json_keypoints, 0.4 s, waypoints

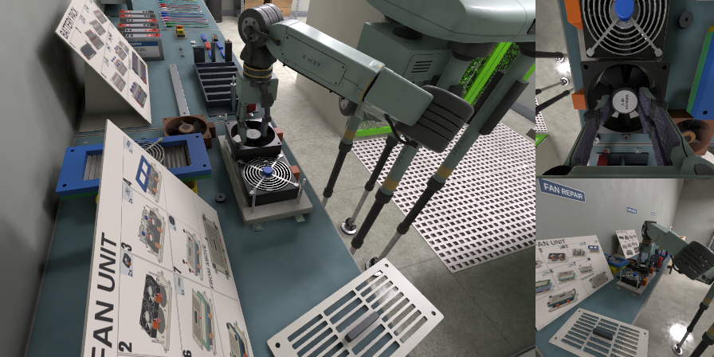R 577 56 94, 0 0 -100, 100 0 0, 44. Base. Camera 769 623 513, -29 -65 -70, -94 31 9
{"arm": {"points": [576.7, 56.6, 213.6, 545.1, 56.2, 93.4, 609.2, 55.9, 93.7]}, "base": [0.0, 0.0, 0.000]}

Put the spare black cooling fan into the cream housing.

{"arm": {"points": [576.0, 56.6, 204.6, 548.9, 56.2, 84.5, 603.8, 56.0, 84.7]}, "base": [-0.2, 0.0, 0.000]}
